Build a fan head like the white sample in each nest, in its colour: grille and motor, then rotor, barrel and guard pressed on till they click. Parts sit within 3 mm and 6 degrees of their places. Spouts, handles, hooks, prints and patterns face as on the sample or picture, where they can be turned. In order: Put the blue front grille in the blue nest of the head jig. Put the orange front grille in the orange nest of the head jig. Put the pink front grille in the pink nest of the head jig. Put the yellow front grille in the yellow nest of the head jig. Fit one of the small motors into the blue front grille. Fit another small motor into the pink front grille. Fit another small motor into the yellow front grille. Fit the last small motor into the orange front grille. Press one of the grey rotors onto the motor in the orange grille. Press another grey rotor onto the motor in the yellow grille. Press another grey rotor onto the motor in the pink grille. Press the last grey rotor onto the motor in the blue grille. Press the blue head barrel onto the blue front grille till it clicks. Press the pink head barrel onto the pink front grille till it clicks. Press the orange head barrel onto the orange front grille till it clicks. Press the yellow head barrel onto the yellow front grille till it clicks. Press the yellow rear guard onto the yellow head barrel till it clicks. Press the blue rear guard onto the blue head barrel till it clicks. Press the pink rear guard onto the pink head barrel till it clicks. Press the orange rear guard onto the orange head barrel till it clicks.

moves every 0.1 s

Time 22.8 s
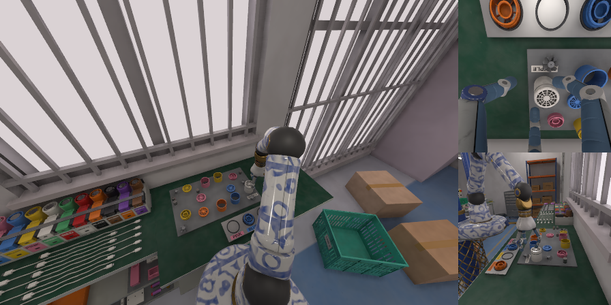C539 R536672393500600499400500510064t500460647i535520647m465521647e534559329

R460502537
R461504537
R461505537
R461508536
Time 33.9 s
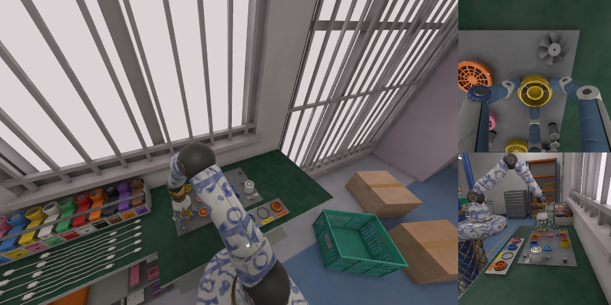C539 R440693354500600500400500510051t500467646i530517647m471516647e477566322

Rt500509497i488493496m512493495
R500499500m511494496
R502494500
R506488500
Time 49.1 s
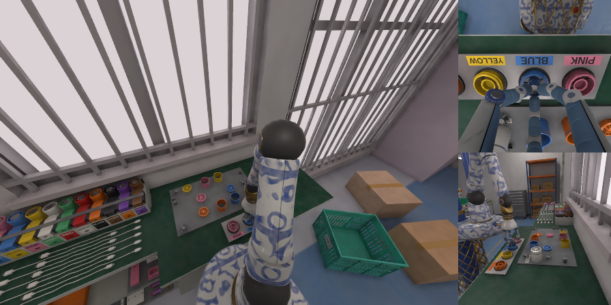C539 R524685348500600500400500510010t500487645i511507645m488507645e526548316

Rt500499501i501500501m500500501
R500501500t500500501i499500500m501500500
R500503500t500497501i502502502m497501502
R500506500m498501501
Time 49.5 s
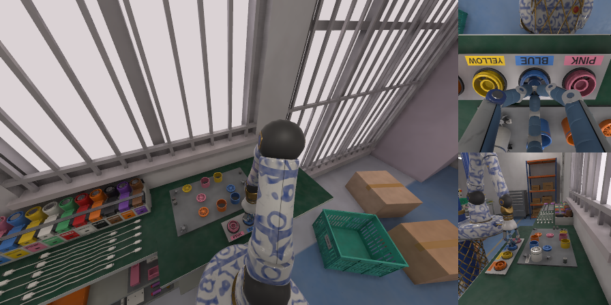C539 R524685348500600500400500510009t500487646i511507646m490506645e526548317

R500509500
R501509499m498501502
R501508498i501500501m497501503
Rt500502499i498498499m499500501
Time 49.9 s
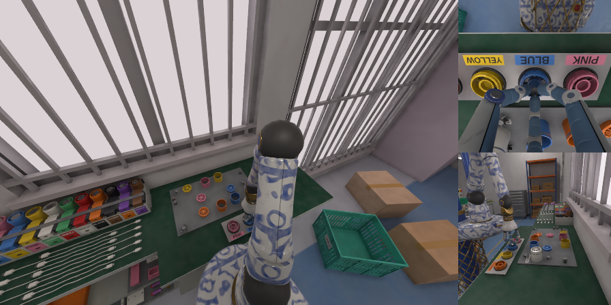C539 R524687349500600501400500510010t500486646i512507646m490507644e526549318

Rt500505498i494496497m503497499
hold
hold
R501503499t500503499i496497498m502498500
R500499499t500501500i499499500m499501501
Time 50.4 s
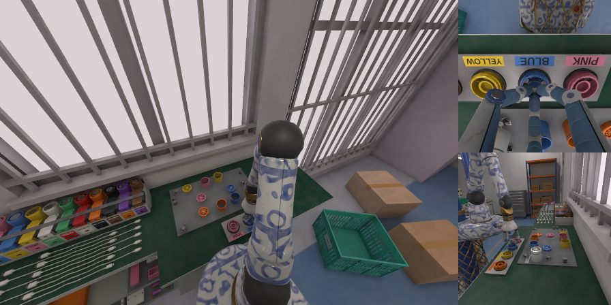C539 R524686348500600500400500510007t500488645i510506645m491505643e526549318

R500498500t500499500i501500500m498502501
R500496500t500497500i503502500m497502500
R500491500t500496500m497502500
R498487500500501500500t500492501i508505501m492505502
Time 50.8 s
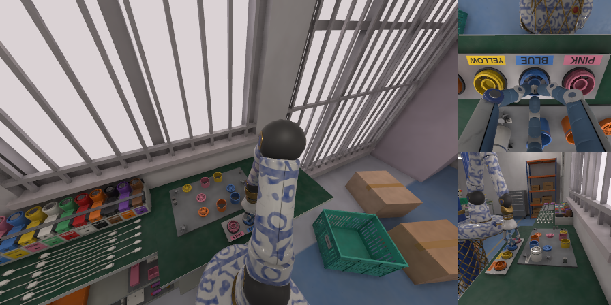C539 R524684348500600500400500510013t500484646i513507645m488507644e526547316

R487484503500505500500t500492501i508504501m492504502
R474484506500509500500
R462489509500511500500t500497500m496502501
R454496511500512500500i502501500
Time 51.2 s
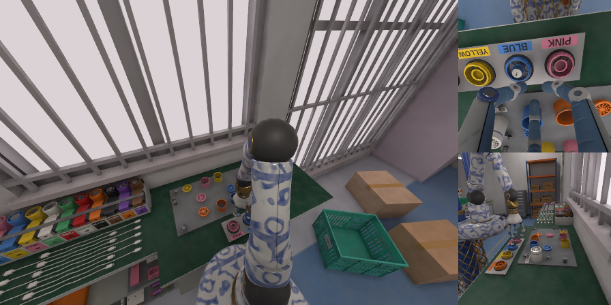C539 R511678351500600500403500523028t500477646i520511646m481511646e520545312

R450500512500511500500t500499500
R449501512500511500500
R450501511500511501500
R451501511500512501500e470509505
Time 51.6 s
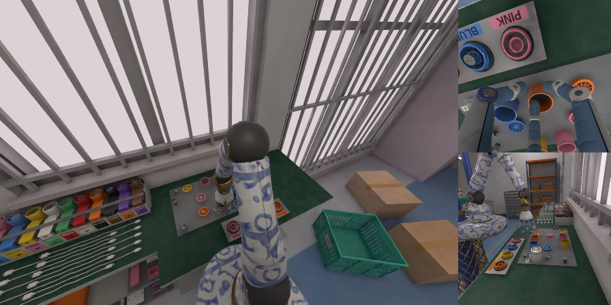C539 R490679356500600500408500539030t500477646i521511646m480511646e507547315

R451501512500512501500
R450501512500511500500
R450501512500511500500
R451501511501511501500
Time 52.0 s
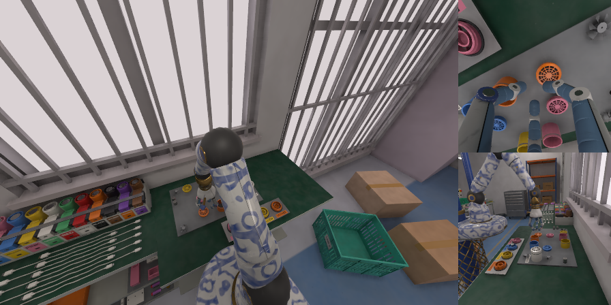C539 R468679361501600499416501555030t500477646i521511646m480511646e494553317

R451501511501511501500
R451501512501511501500
R450501512500511501500
R450501512500511501500
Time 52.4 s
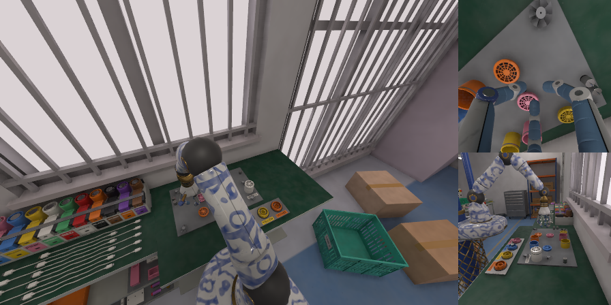C539 R446679366500600499426501568030t500477646i521511646m480511646e482560318

R451501512501511500500
R451501511501512500500
R455501510501512501500
R462502509500511501500
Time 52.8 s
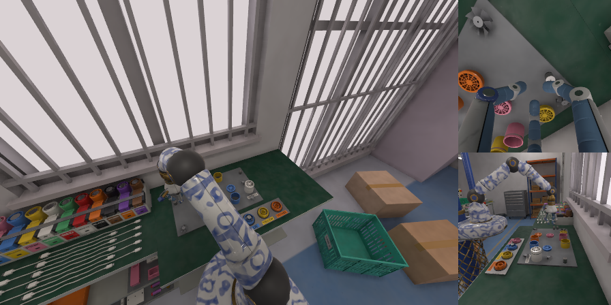C539 R426680370501600500439500580030t500477646i521511646m480511646e470570319

R473505507500508501500
R484507504501505501500
R493504501
R498501500
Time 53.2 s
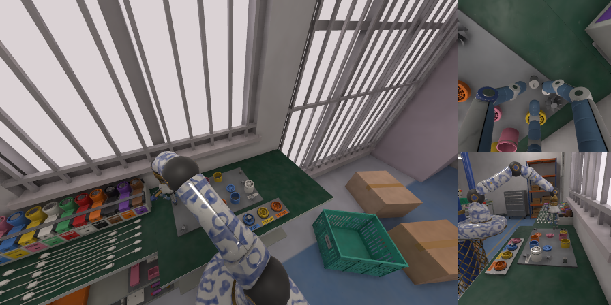C539 R420682372500600500445500583030t500477646i521511646m480511646e466577320

R501500500500500500500
hold
hold
R501507500
R501513500
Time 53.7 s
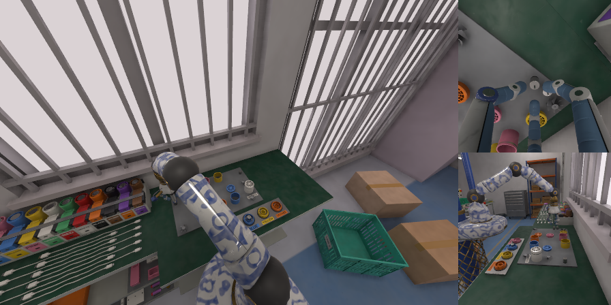C539 R420684372500600500445500583030t500477646i521511646m480511646e466577321

R500515500
R500514500
R500510500
R500507500
